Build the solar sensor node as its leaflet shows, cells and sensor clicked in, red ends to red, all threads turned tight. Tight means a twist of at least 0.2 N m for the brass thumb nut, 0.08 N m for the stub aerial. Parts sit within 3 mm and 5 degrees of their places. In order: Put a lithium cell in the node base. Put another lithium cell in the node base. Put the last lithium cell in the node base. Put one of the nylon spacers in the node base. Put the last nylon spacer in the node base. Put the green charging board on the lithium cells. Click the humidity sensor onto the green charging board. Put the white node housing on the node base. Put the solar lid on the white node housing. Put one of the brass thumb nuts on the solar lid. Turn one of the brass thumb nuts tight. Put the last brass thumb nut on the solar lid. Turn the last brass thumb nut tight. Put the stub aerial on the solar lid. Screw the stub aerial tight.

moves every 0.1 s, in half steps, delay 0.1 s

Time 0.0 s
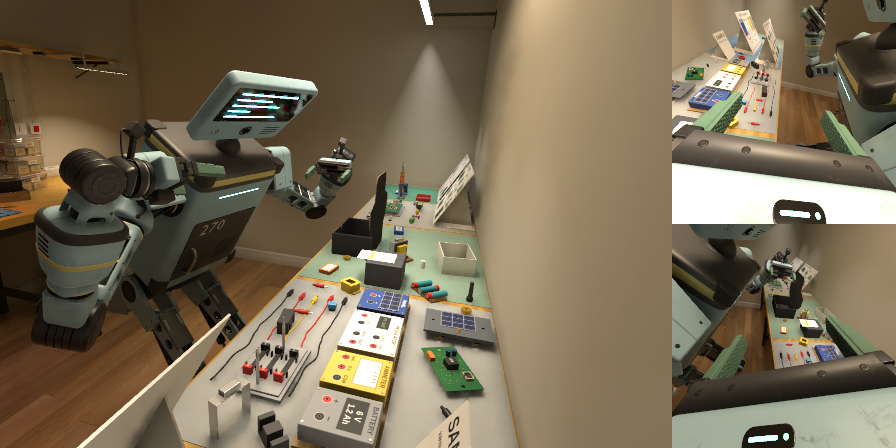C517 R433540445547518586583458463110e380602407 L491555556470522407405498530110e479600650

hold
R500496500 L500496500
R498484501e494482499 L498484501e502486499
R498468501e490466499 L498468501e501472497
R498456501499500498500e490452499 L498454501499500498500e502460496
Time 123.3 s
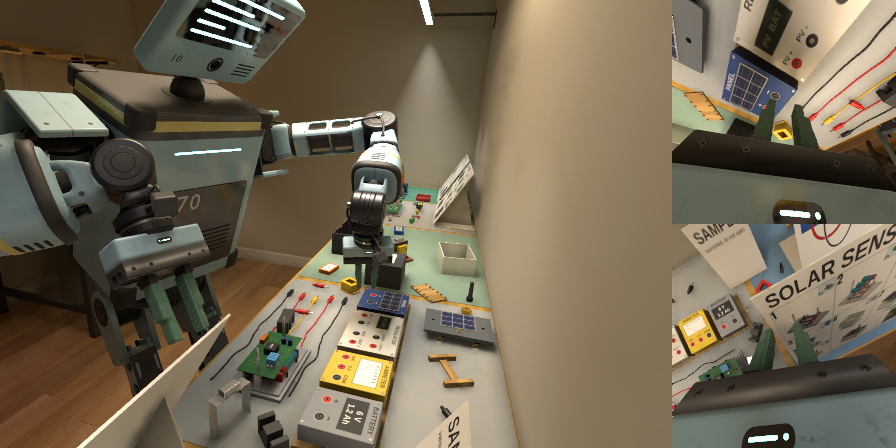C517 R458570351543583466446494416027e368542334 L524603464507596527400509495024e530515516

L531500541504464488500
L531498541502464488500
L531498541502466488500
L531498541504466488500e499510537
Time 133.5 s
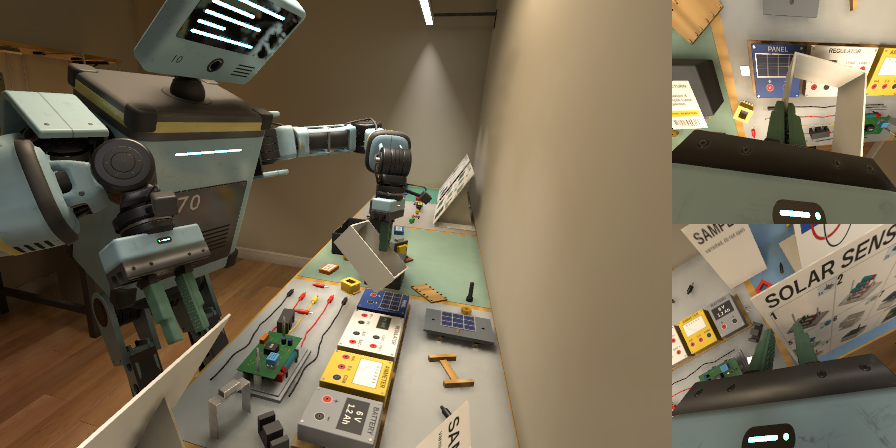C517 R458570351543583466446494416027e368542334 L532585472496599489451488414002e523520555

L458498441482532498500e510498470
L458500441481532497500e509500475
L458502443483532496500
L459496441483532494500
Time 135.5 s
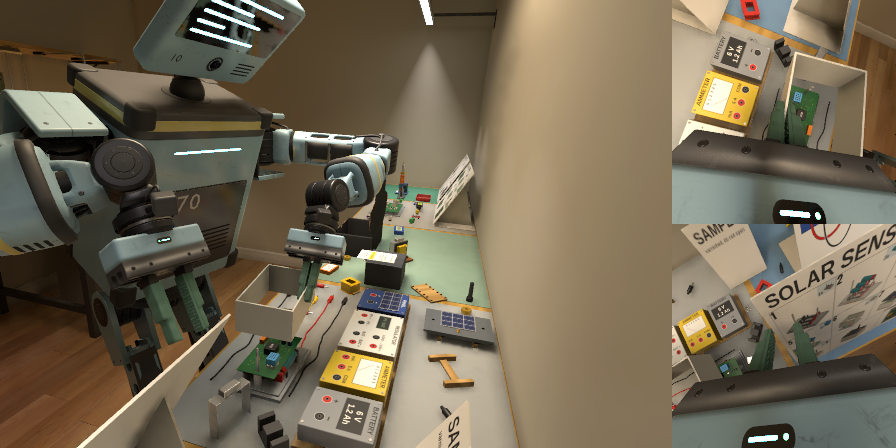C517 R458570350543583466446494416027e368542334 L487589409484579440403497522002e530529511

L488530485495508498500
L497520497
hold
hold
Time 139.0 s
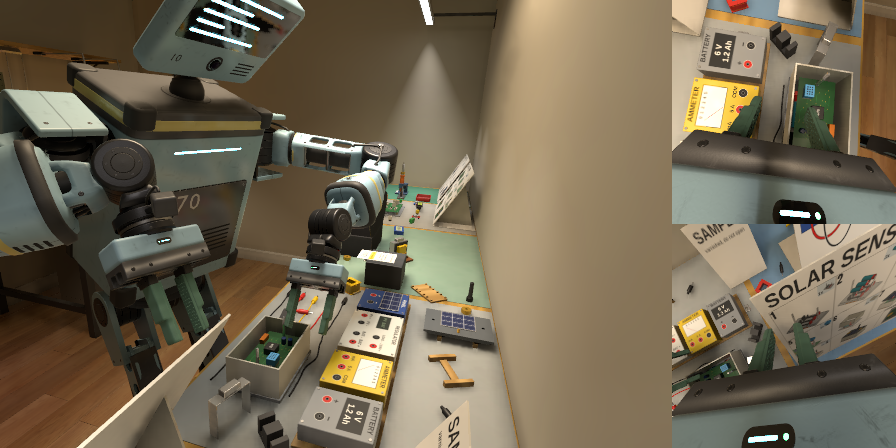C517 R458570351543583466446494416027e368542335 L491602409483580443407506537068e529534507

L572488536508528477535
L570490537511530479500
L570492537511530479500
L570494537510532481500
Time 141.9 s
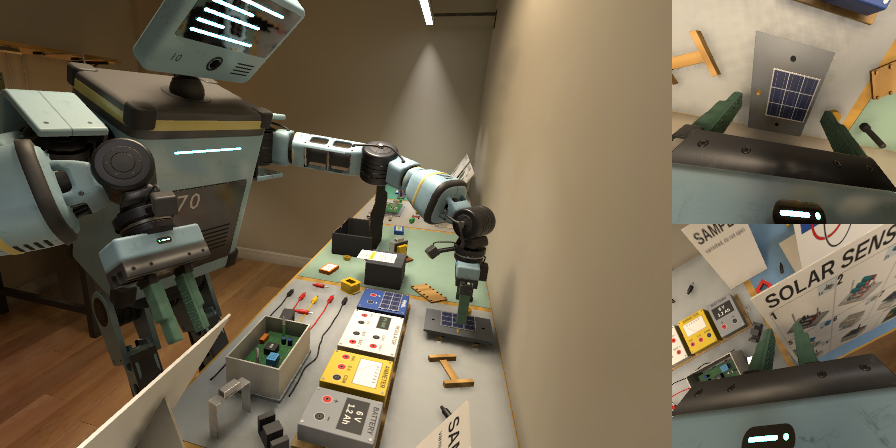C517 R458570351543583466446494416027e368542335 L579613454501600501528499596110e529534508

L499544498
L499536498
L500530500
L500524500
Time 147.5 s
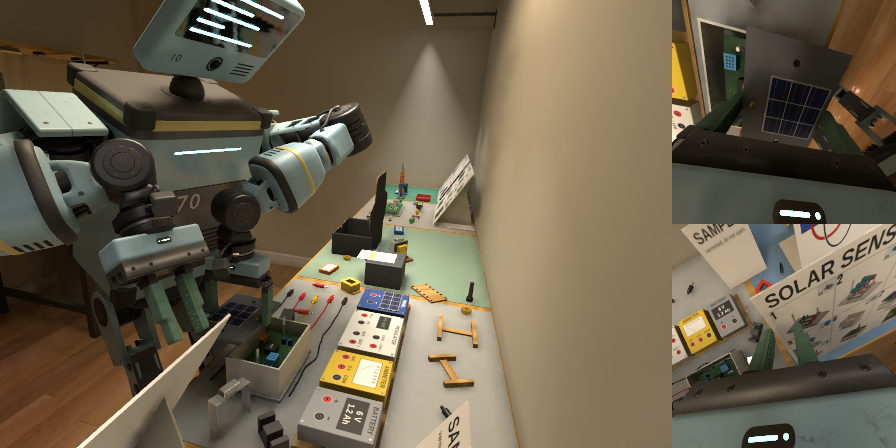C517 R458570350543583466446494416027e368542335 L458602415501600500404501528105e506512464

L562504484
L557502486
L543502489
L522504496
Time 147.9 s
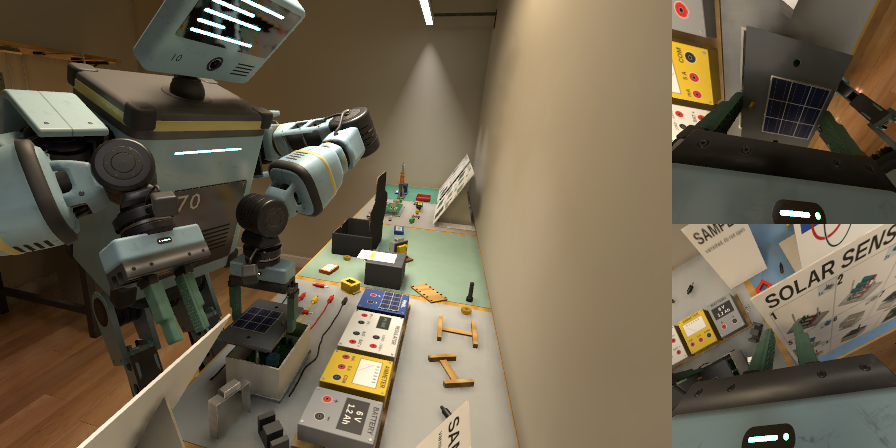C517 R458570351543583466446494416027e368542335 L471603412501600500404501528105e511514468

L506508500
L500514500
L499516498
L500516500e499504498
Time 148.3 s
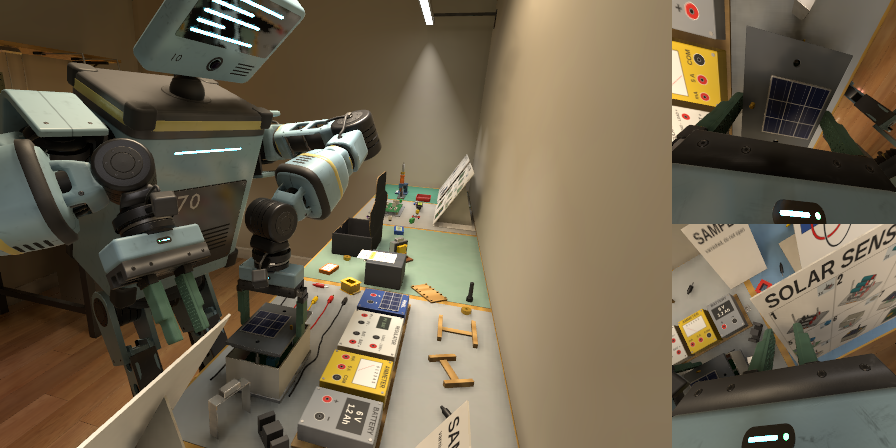C517 R458570351543583466446494416027e368542335 L474605411501600500404501528105e511515469

L500514500e499504498
Le500502500
hold
hold
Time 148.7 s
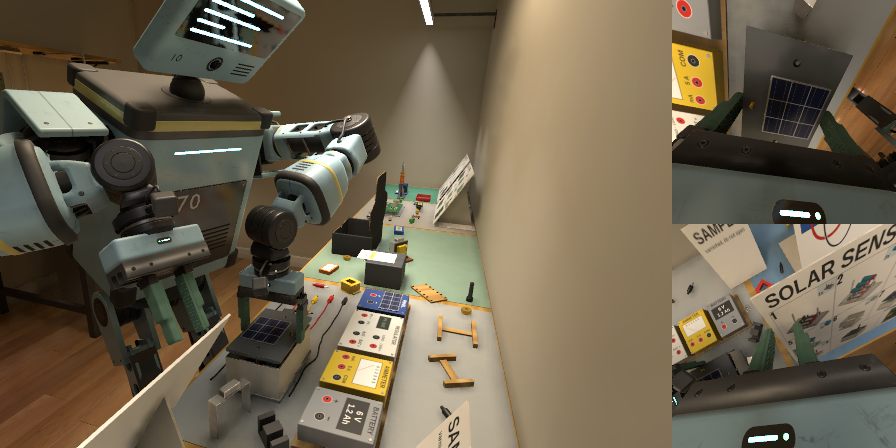C517 R458570351543583466446494416027e368542335 L474608411501600500404501528105e511517468

hold
L500506500
L500512500
L500514500
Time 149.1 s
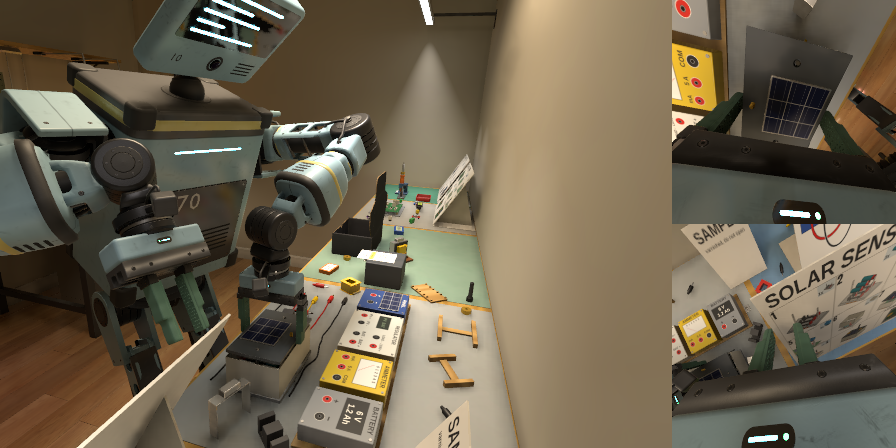C517 R458570351543583466446494416027e368542335 L474608411501600500404501528105e511517468

L500510500
hold
hold
hold
L500502500499500498510
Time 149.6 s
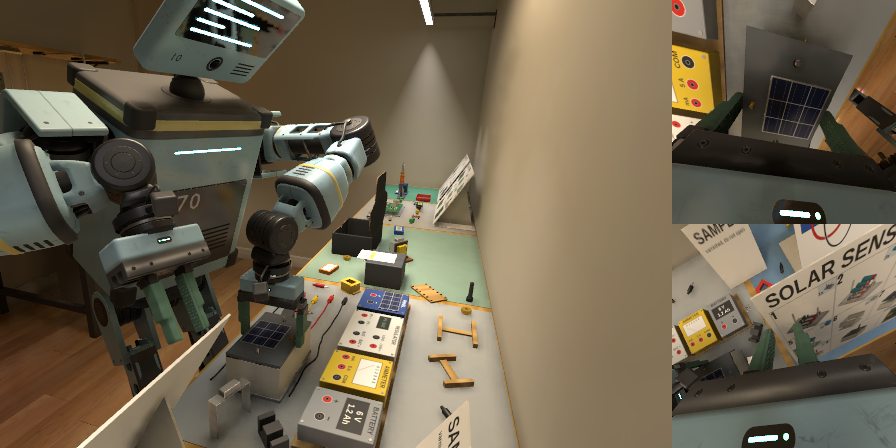C517 R458570351543583466446494416027e368542335 L474610411501600500404500528105e511518468

hold
hold
hold
hold
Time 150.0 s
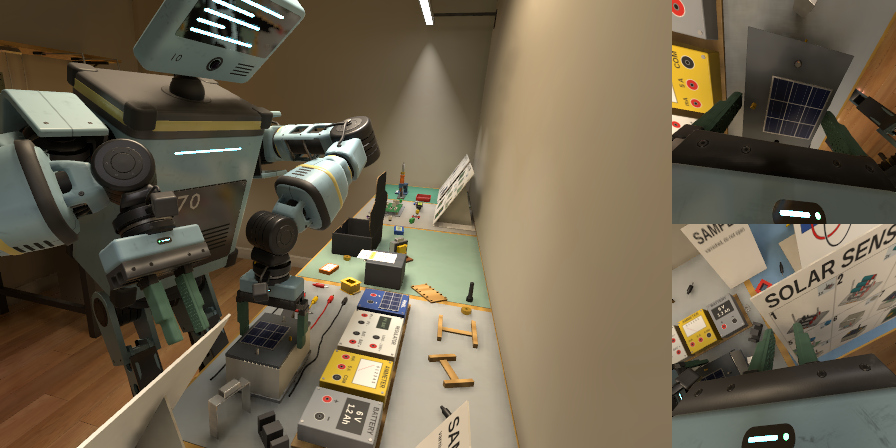C517 R458570351543583466446494416027e368542335 L474610411501600500404501528110e511518468

hold
L500480500
L503462503500500500460
L519454516499500498460
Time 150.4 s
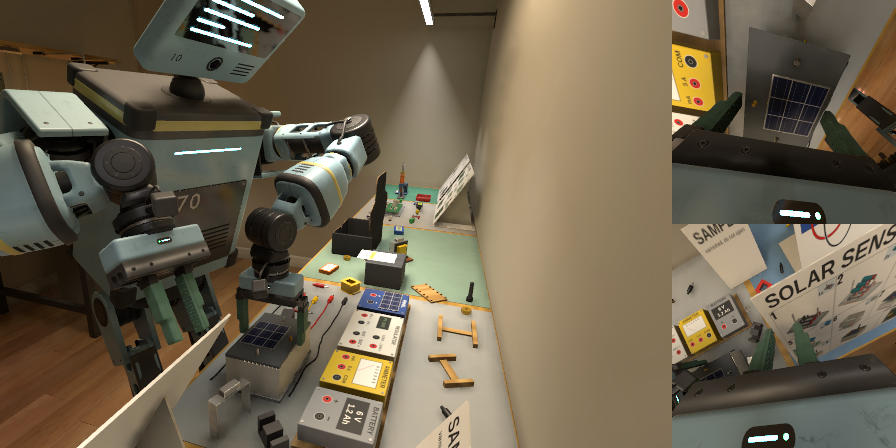C517 R458570351543583466446494416027e368542335 L474607411501600500404501529108e511517468

L537458535498502494460
L557470551499504492460e528456554
L570484563498506490468
L575490569498508490500
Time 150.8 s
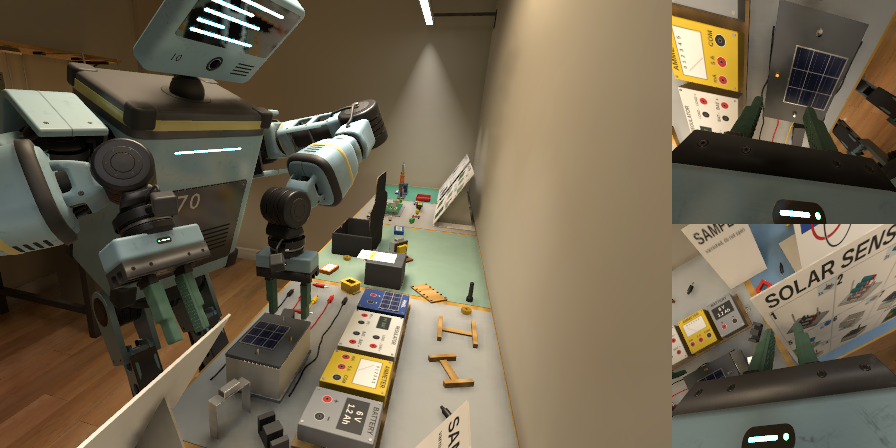C517 R458570351543583466446494416027e368542335 L483600420506600499405506530050e515509476

L575490569498506490500
L577488569498506490500
L576488567499506487500e523478579
L574490568499506487500e516476578
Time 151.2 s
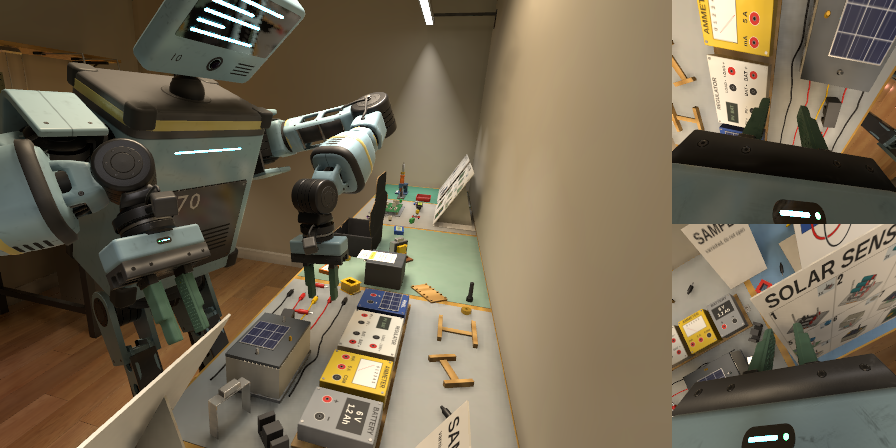C517 R458570351543583466446494416027e368542335 L500597435513599496407514535040e523504494

L574490568498506490500e514484585
L577488569498506490500e519508602
L577492569498506490500e521532612
L577488569497506488500e511534610
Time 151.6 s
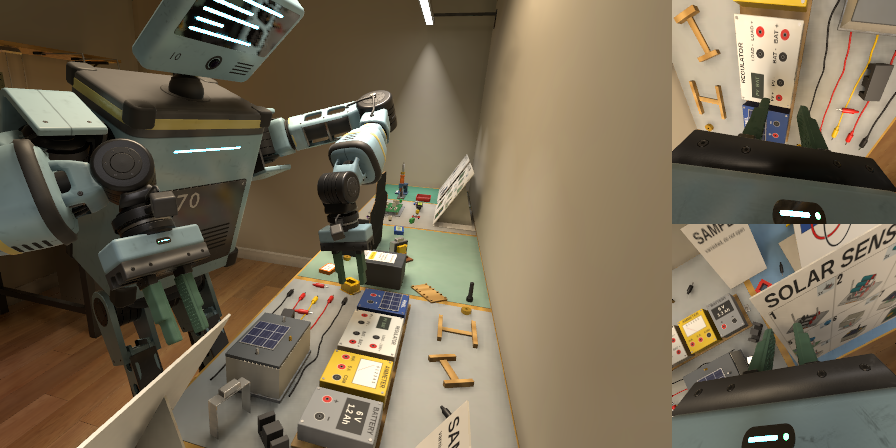C517 R458570350544583466446494416027e368541335 L516595449521598494411522539040e527502513

L575490569499506487500e502534604
L576484567499506487500e493530602
L574490568498506490500e486528600
L576490567497506488500e479530601
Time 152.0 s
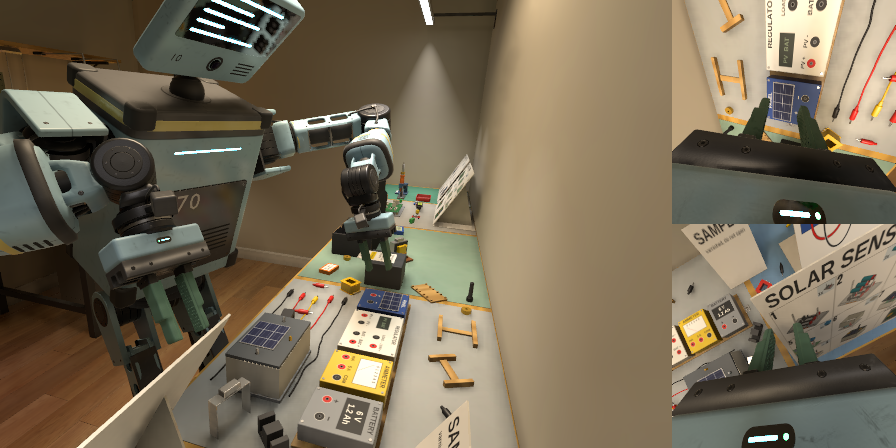C517 R458570351544583466446494416027e368542335 L532592464529595491415530543040e527509537

L575490569497506488500e473528590
L574488568497506488500e470522581
L573488566498506490500
L569492561498506490500e467530569
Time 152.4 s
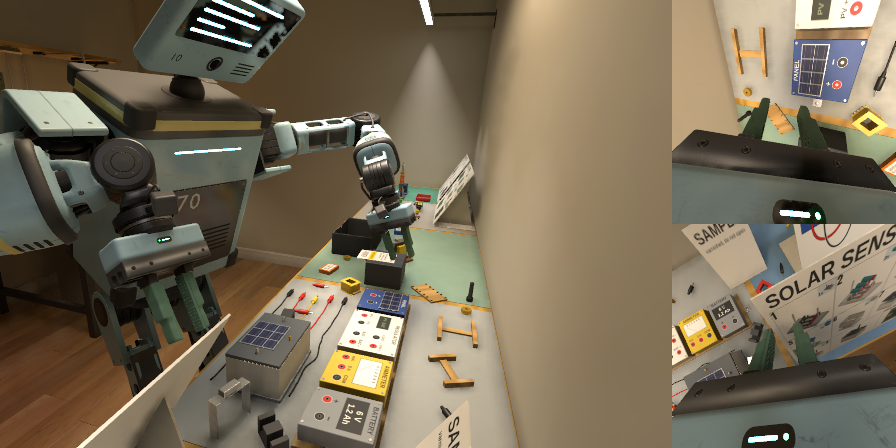C517 R458570351543583466446494416027e368542335 L548590479536593488420537546040e522515557

L562488555498506490500e469526557
L547494544499504492500
L530496527
L515496511
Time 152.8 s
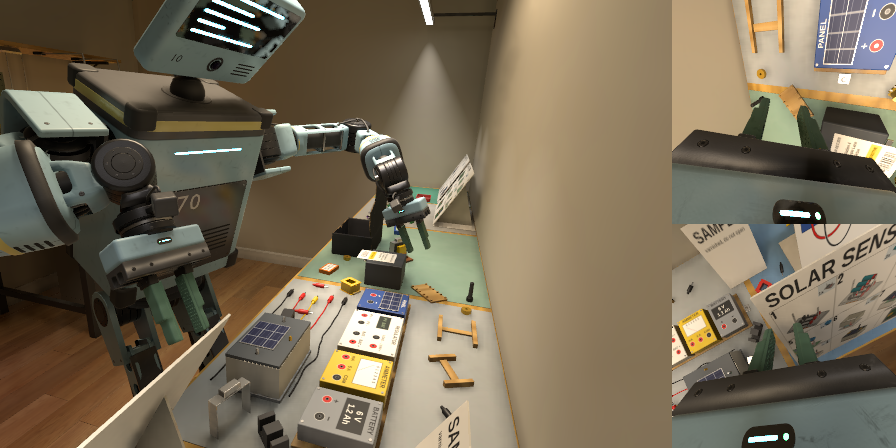C517 R458570351543583466446494416027e368542334 L560588490541590485424543549040e515520569

hold
L500500500
hold
B499500501
B495496510
B487490526
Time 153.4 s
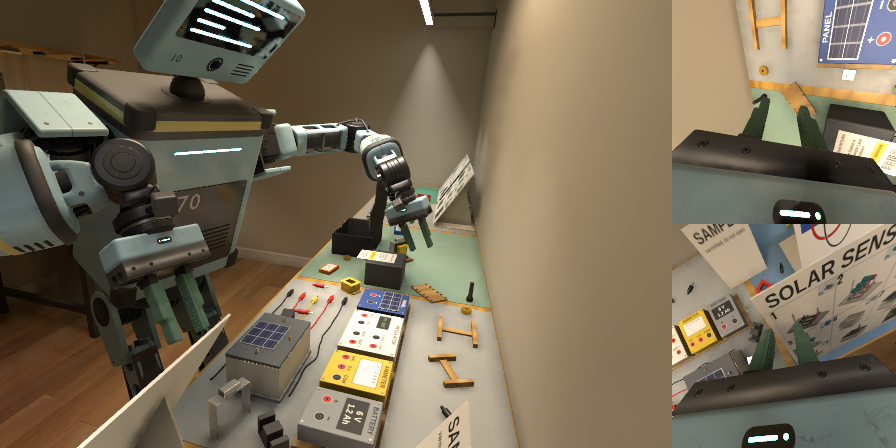C517 R458570351543583466446494416027e368542335 L561588491541590486424543549040e514521570

B479484543
B472479556
B468476563
B468475564
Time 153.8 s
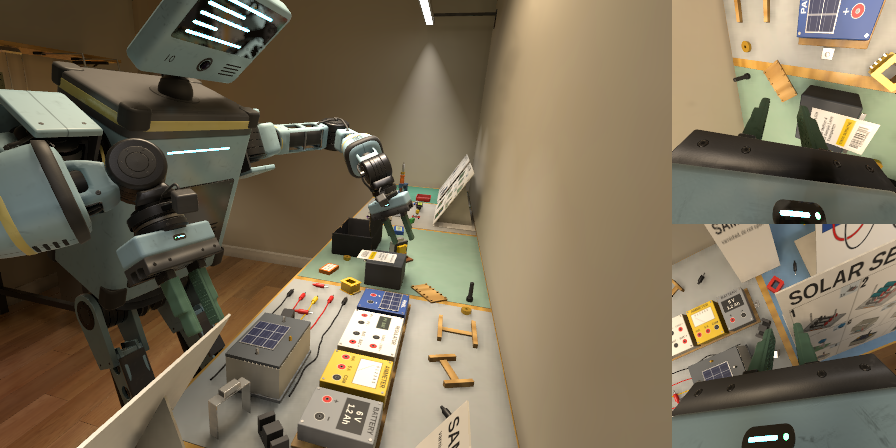C517 R462570357547583471456494411027e374542331 L548588508542590490419543539040e493520582

B471477558
B477482548
B485488532
B493495514
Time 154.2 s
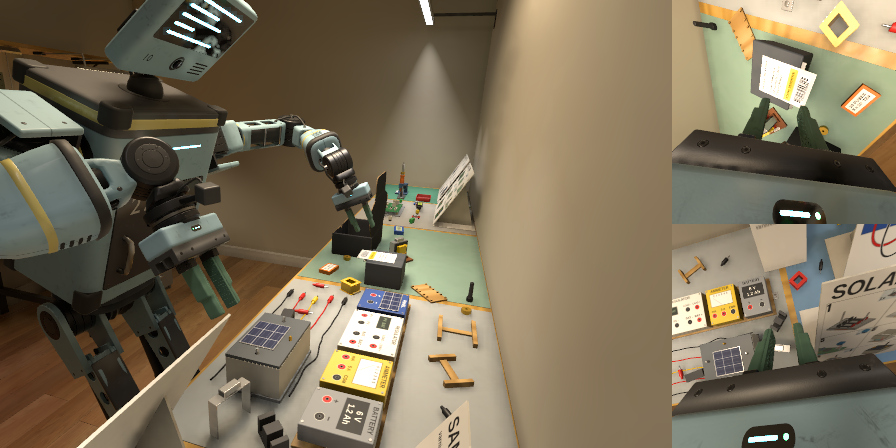C517 R465570367552583479472494404027e384542326 L524587531544590498413543525040e457521594

hold
hold
hold
hold
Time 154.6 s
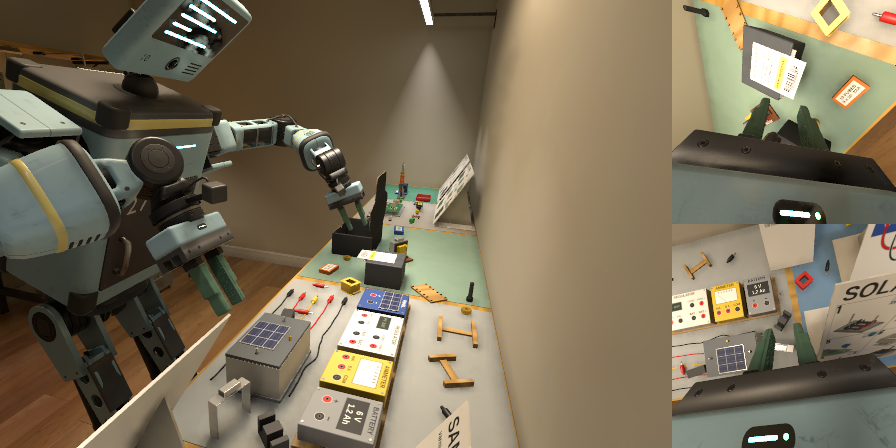C517 R466570369552583481474494404027e386542325 L521588534544590499412543523040e452521595

hold
hold
hold
L498478502502506504500
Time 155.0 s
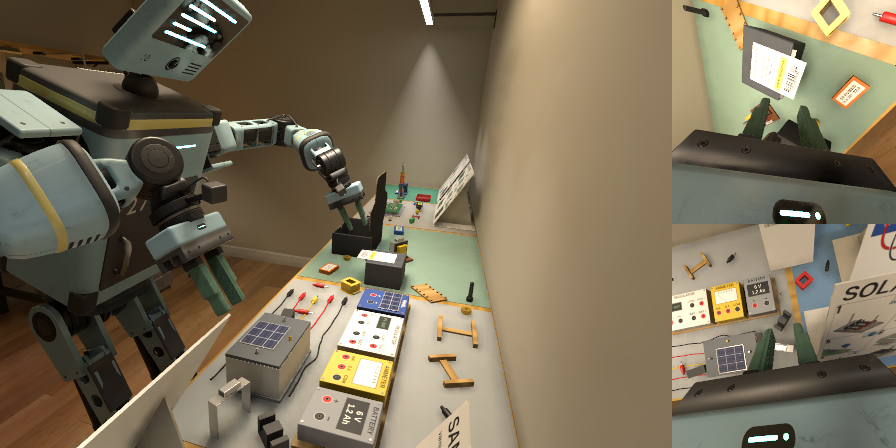C517 R466570369552583481474494404027e385542325 L521588534544590499412543523040e452520595

L496456506505512510500
L493446524507520514500
L491450549509524517500
L488468575511526517500
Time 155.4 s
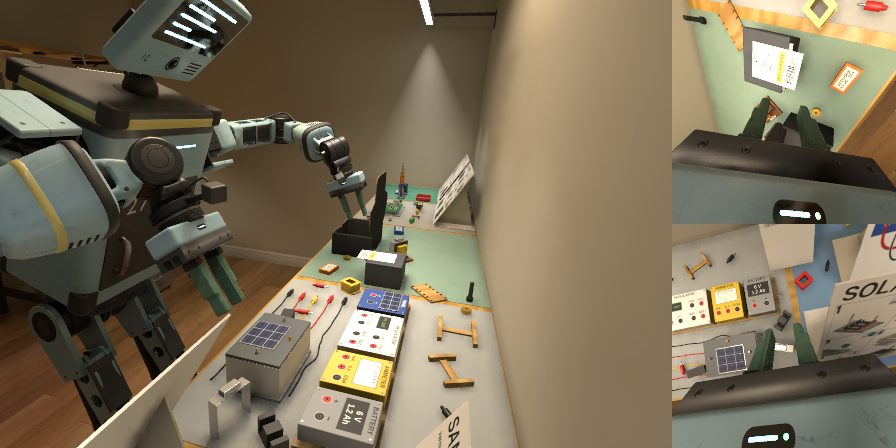C517 R466570369552583481474494404027e385542325 L520579538536593498413535534040e450519596

L487490591509528519500
L488516593509530519500
L489536579507530520500
L489564555507530520500
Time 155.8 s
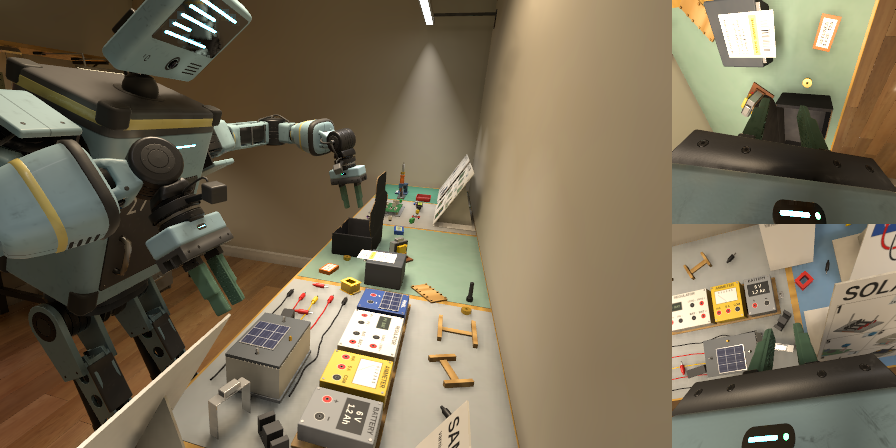C517 R466570369552583481474494404027e385542325 L517579556522597499418520554040e442522601

L492584533507530520500
L493598516505528520500
L496602506505526518500
L496598500503524514500
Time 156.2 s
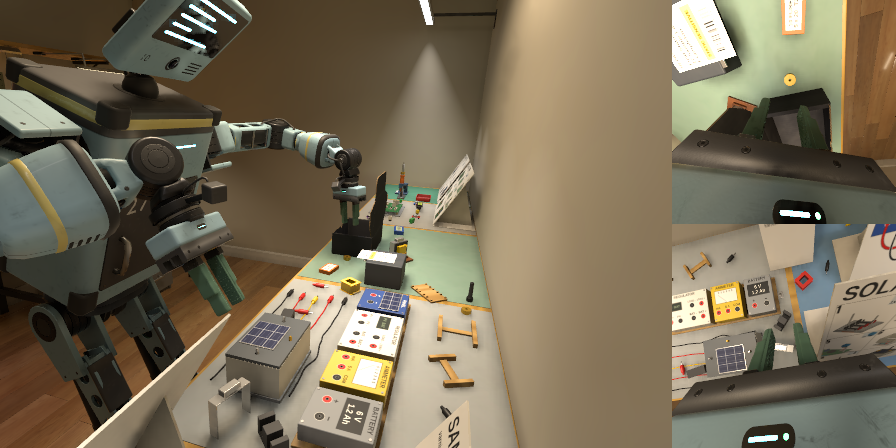C517 R466570369552583481474494404027e385542325 L515597563507600499429505571040e444524600

L496588498503518510500
L498566500500510506500
L500544500500504502500
L500520500
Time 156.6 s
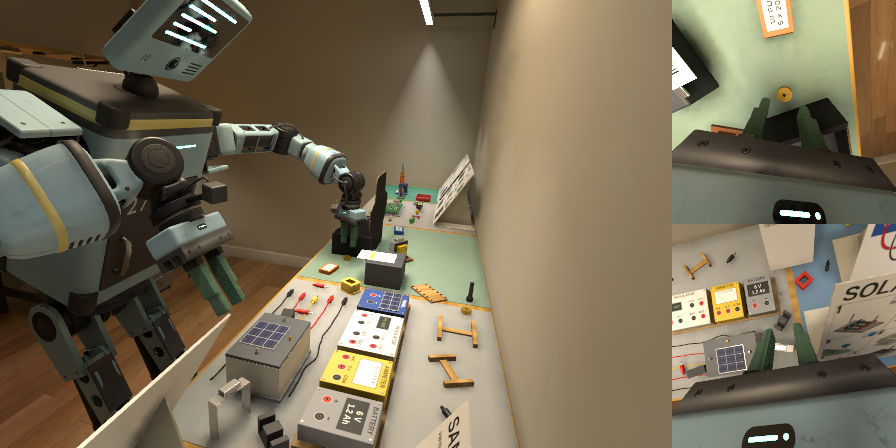C517 R466570369552583481474494404027e386542325 L515614563500600500438500578040e452527595

L500506500
hold
L500500500
L500502500
L500518500
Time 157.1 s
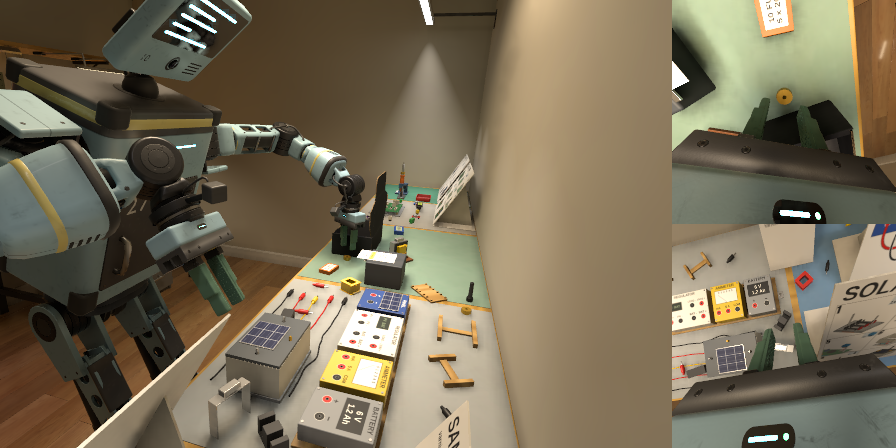C517 R466570369552583481474494404027e385542325 L514616563500600500438500578040e452528595

L500534500
L498540500
L500536500
L500530500
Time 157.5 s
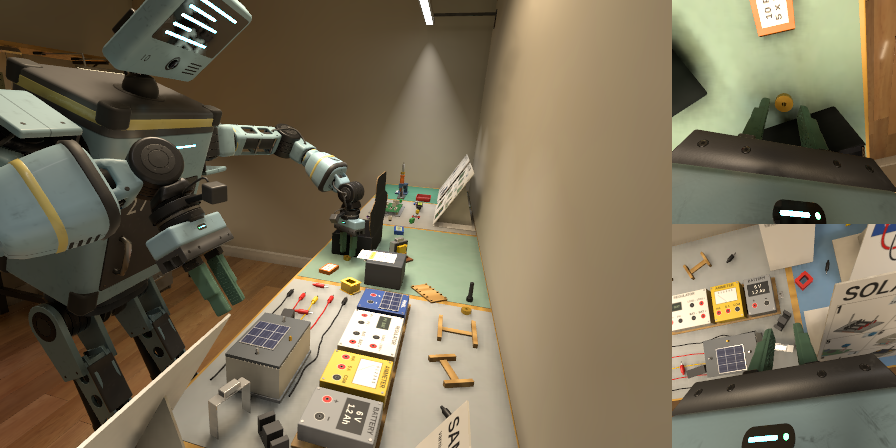C517 R466570369552583481474494404027e385542325 L514624563500600500438500578040e455530593

L500524500
hold
L500504500
hold
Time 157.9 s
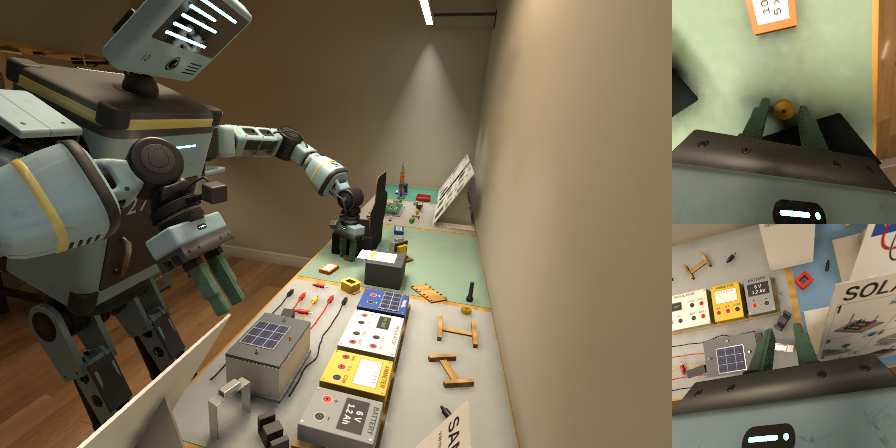C517 R466570369552583481474494404027e385542325 L514627563500600500438500579040e455531592

L500500500500500500460
hold
hold
hold
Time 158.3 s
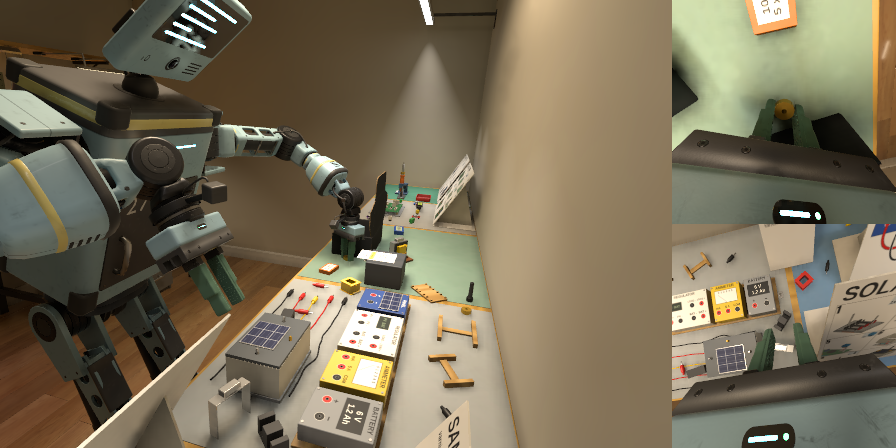C517 R466570369552583481474494404027e385542325 L514627563500600500438500579025e456531592

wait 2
L500484500
L498466498
L495452488500496500500
L492448472500490500500
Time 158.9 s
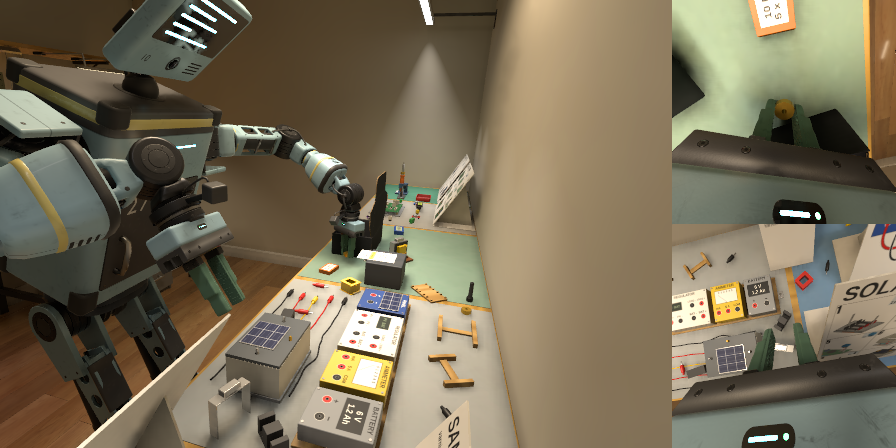C517 R466570369552583481474494404027e385542325 L514622563500600500438500578025e454530593

L484460441500482502500
L475476413500476502500
L472484399500472500500
L472484398500470500500
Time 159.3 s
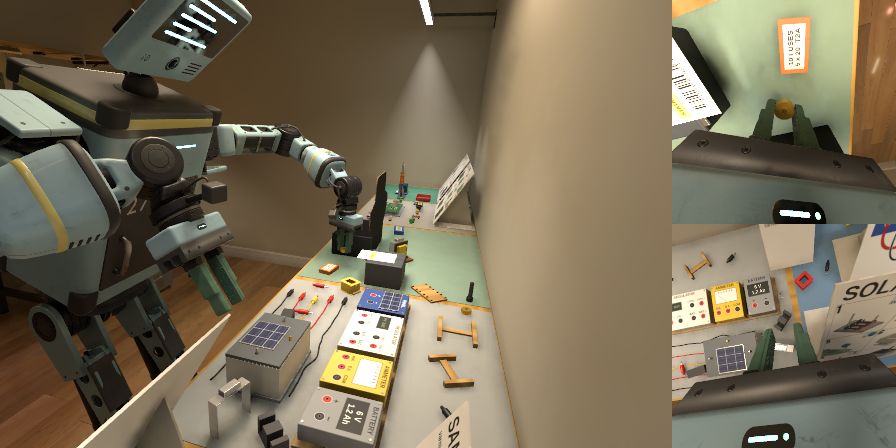C517 R466570369552583481474494404027e385542325 L510614548500600501427500568025e455528593

L470484398500470502500e540490464
L470486398500470500500e544486457
L472486398500470500500
L470486398500470500500
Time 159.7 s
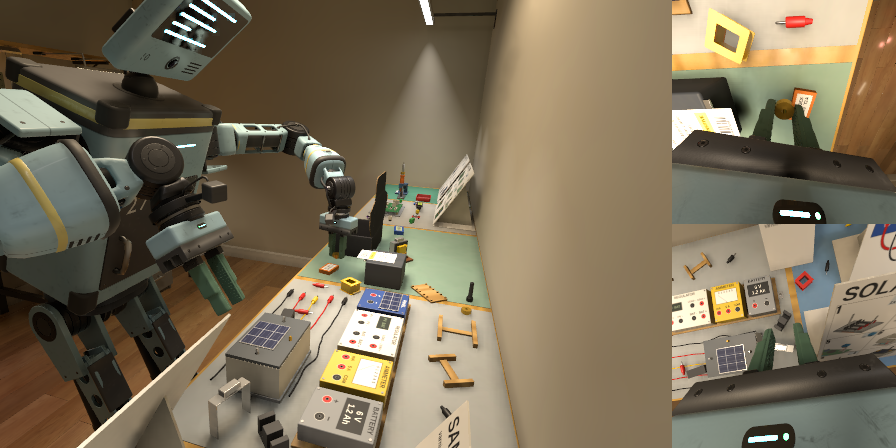C517 R466570369552583481474494404027e385542326 L504611526500600501414500550025e463526586

L470484400498470500500
L470484400498470500500e544492437
L472484398500470500500e546490429
L472484398500470500500e544492425
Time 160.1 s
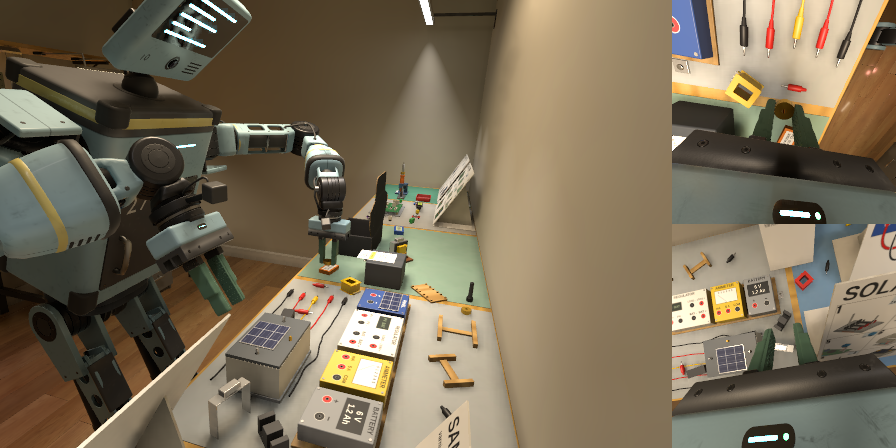C517 R466570369552583481474494404027e385542326 L497608504500600501405500530025e472525574

L472484399500470500500e539496422
L472482399500470500500e535496418
L472484400500470500500e531496412
L470486398498470500500e527498408
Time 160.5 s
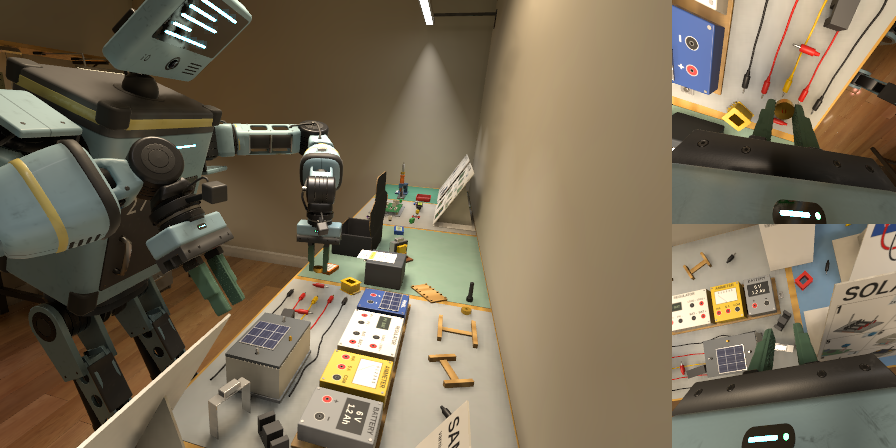C517 R466570369552583481474494404027e386542325 L491604482501600501400501508025e481524556

L470484398498470500500e521498409
L472484399500470500500e514498407
L472482399500470500500e508498403
L472484398500472500500e502500404
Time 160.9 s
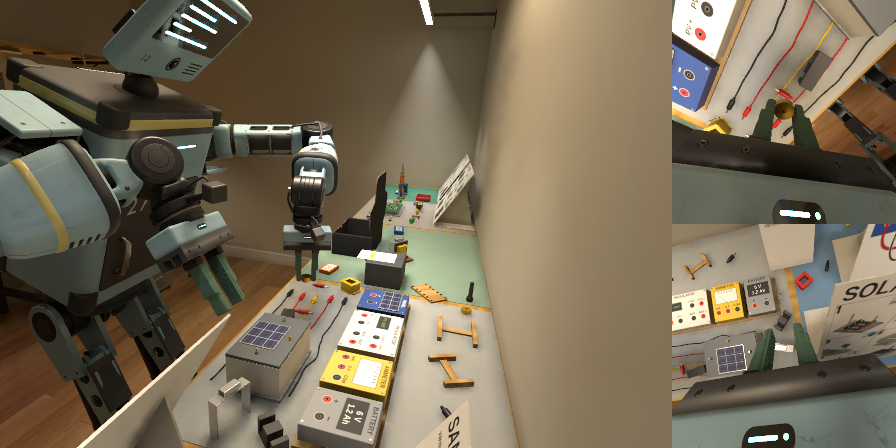C517 R466570369552583481474494404027e386542325 L485601460501600501401501486025e486523536

L470486400500472500500e496500404
L472486399498470500500e490500404
L472490405498472500500
L475496417500476500500
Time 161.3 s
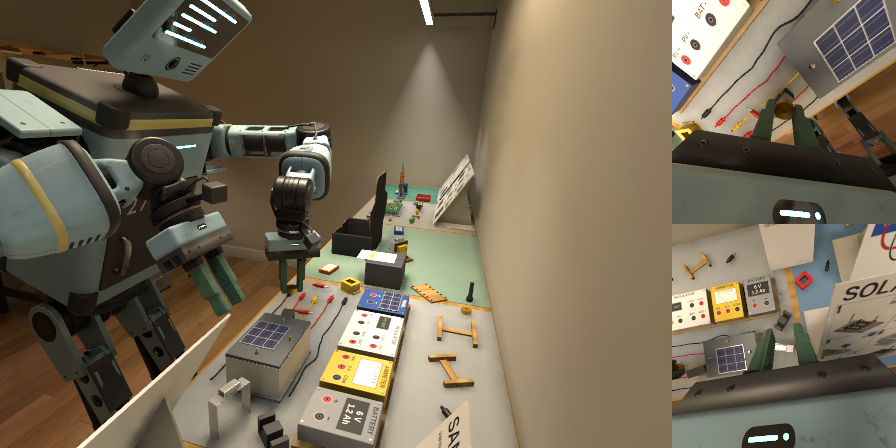C517 R466570369552583481474494404027e386542325 L479598438500600501407500464025e485523515

L485512447500484500500
L495524476
L500520494
hold
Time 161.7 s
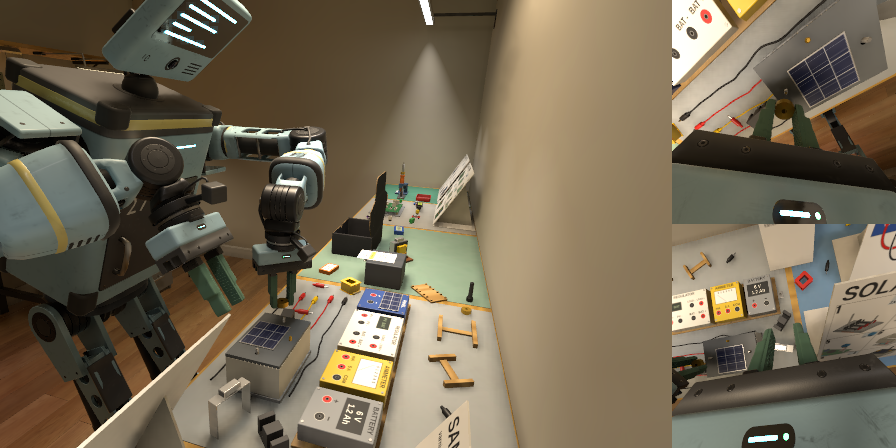C517 R466570369552583481474494404027e386542325 L476601428500600501410500456025e483526502

L500500500
hold
L502500498
L505506490500500498500
L509512481498500498500
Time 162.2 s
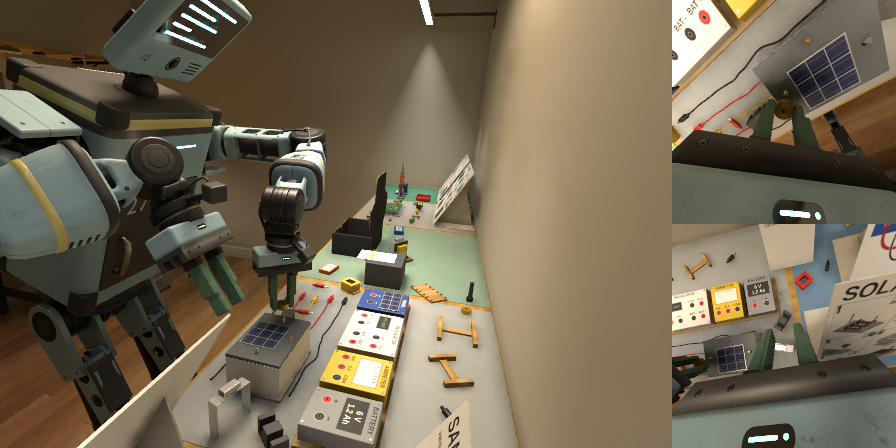C517 R466570369552583481474494404027e386542325 L476601427500600500410501456025e482526502

L507512486
L504512494
L500512500
L498514500
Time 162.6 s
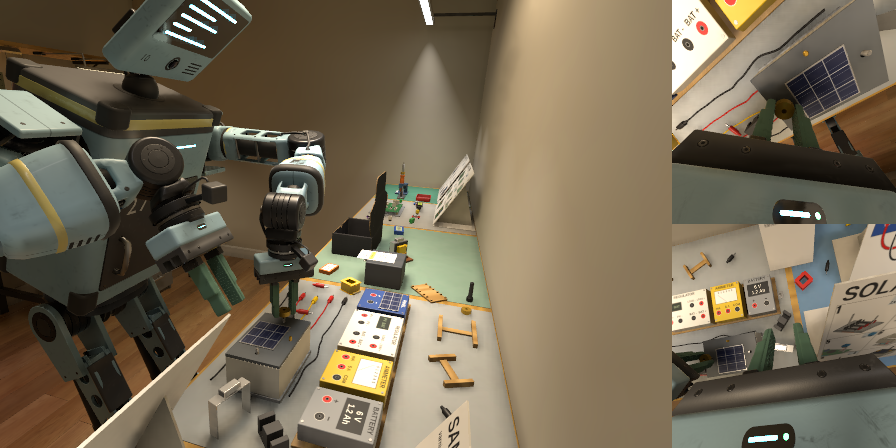C517 R466570369552583481474494404027e386542325 L477604425501600500410501456025e482528500

L500514500
L500512500
L500506500
L500504500
